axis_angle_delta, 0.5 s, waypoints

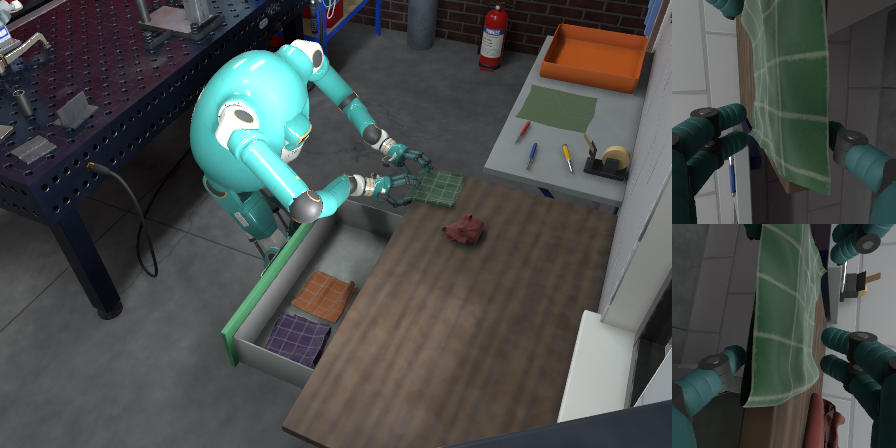R 554 23 784, 82 49 -30, 26 15 95, 56, tips 0 -37 146, 12 35 146, -12 35 147. L 557 128 785, 92 -26 -30, -29 7 -95, 55, tips 0 36 146, 12 -36 147, -12 -36 147. Base. Camera 973 -1387 2078, -32 64 -70, 91 41 -4

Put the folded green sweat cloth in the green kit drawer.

right position: 0.2 0.0 0.1; rotation: -0.93 -0.35 -0.12 0.1; gripper: 5.3; thumb: 0.0 0.3 0.0; index: 0.0 -0.2 0.0; middle: 0.0 -0.2 0.0
left position: 0.1 0.0 0.0; rotation: -0.87 -0.41 0.28 0.1; gripper: 5.5; thumb: 0.0 -0.1 0.0; index: 0.0 0.0 0.0; middle: 0.0 0.0 0.0
base: 0.0 0.0 0.0
